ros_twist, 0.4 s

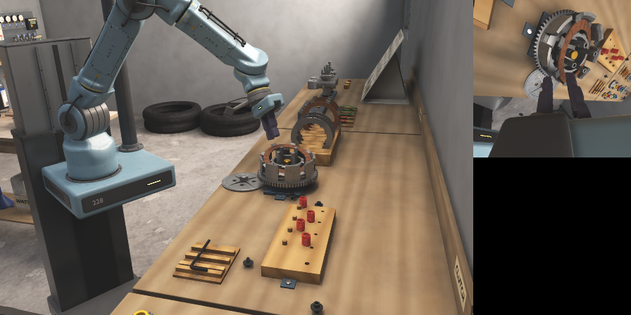R 520 311 112, 48 -11 -87, 85 -20 49, 20. Base. Camera 1305 -438 460, -73 59 -35, 64 77 -5

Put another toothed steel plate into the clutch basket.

twist: {linear: {x: 0.003, y: -0.007, z: -0.061}, angular: {x: 0.00, y: 0.00, z: 0.00}}
gripper: {position: 0.020}
cmd_vel: {linear: {x: 0.000, y: 0.000}, angular: {z: 0.000}}
